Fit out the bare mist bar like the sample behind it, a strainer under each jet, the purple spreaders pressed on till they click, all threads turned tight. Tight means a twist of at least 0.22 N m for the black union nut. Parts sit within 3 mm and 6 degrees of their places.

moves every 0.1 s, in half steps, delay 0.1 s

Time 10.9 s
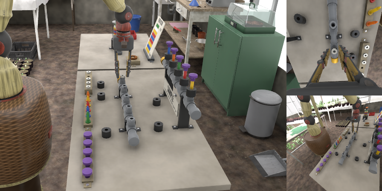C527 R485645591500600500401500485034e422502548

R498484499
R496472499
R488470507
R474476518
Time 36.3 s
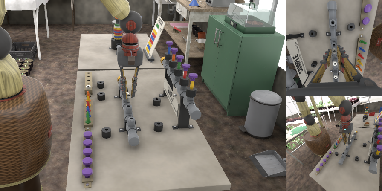C527 R496636523500600501401500486020e420494517

hold
hold
hold
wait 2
R498500493
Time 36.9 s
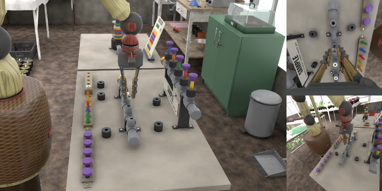C527 R496637523500600500401500486020e420494517

R499502487
R499504487
R498504491
R497506497
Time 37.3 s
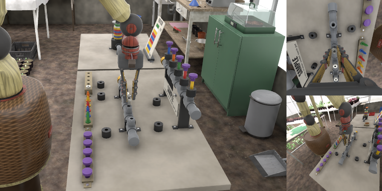C527 R496638521500600501401500486020e421495516

R498510499
R498512499
R499514498
R499514498
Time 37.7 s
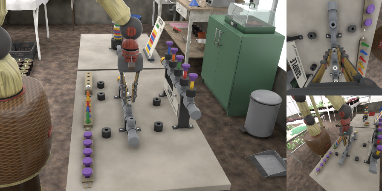C527 R496641521500600500401500486020e423496516

R499514498
R499508498
R499504498
hold
